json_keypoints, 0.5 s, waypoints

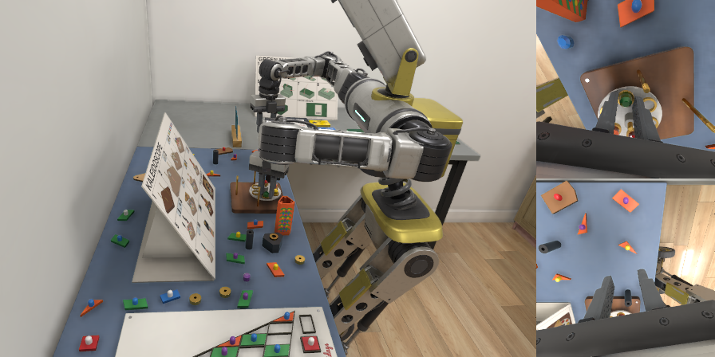R 300 -359 152, 0 0 -100, -97 -23 0, 35. L 317 -105 50, 0 0 -100, 89 -46 0, 22. Base. Camera 489 899 675, -15 -86 -49, -99 12 9
{"right": {"points": [300.3, -359.0, 271.5, 327.1, -352.8, 151.5, 273.4, -365.4, 151.5]}, "left": {"points": [317.5, -104.9, 170.1, 336.2, -114.6, 50.1, 298.7, -95.2, 50.1]}, "base": [0.0, 0.0, 0.000]}

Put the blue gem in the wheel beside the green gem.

{"right": {"points": [299.2, -316.5, 261.0, 325.8, -307.9, 141.1, 271.4, -317.0, 141.0]}, "left": {"points": [328.3, -62.1, 233.4, 348.8, -72.1, 113.4, 308.1, -52.6, 113.3]}}
